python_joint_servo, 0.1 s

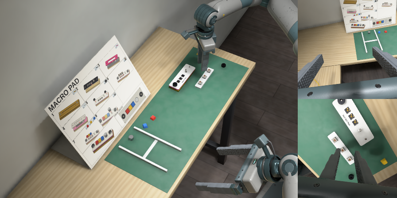R joints 89 83 -79 119 -86 98 27, 444 -491 74, 0 0 -100, 16 -99 0, 36. L joints 89 50 -45 139 -102 88 48, 534 153 320, 69 -43 -58, -57 -82 -7, 128. Torso joints 566. Base. Camera 721 806 1423, -2 -64 -76, -100 8 -4
right.servo_j([1.549, 1.453, -1.384, 2.081, -1.494, 1.711, 0.473])
right.gripper.move(0.036)
left.servo_j([1.550, 0.879, -0.783, 2.419, -1.782, 1.538, 0.839])
left.gripper.move(0.128)
torso.move(0.566)
base.move(0.000, 0.000, 0.000)

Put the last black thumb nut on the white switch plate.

right.servo_j([1.522, 1.571, -1.367, 2.152, -1.484, 1.697, -0.106])
